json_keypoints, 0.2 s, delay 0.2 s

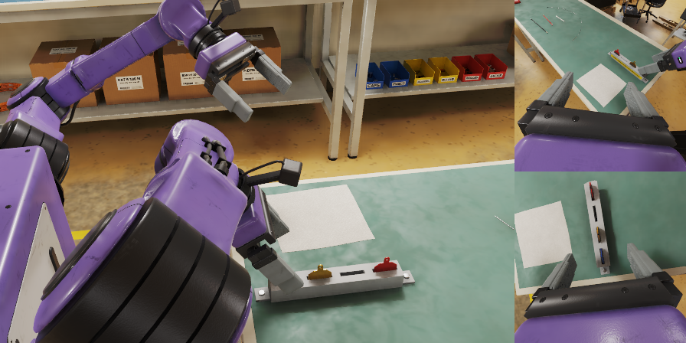R 419 93 82, 52 -2 -85, -3 -100 0, 94. L 440 356 187, 60 -64 -48, -76 -65 -8, 94. Camera 308 -398 605, 12 79 -60, 99 -16 -2
{"right": {"points": [356.1, 94.8, 183.8, 420.8, 149.7, 81.7, 417.3, 36.2, 81.6]}, "left": {"points": [368.4, 433.4, 244.2, 396.5, 319.2, 182.4, 483.2, 392.8, 191.0]}}

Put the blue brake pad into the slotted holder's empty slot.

{"right": {"points": [328.8, 95.1, 246.6, 393.4, 150.2, 144.5, 389.9, 36.3, 144.4]}, "left": {"points": [368.1, 433.1, 244.5, 396.3, 318.9, 182.7, 482.9, 392.5, 191.3]}}
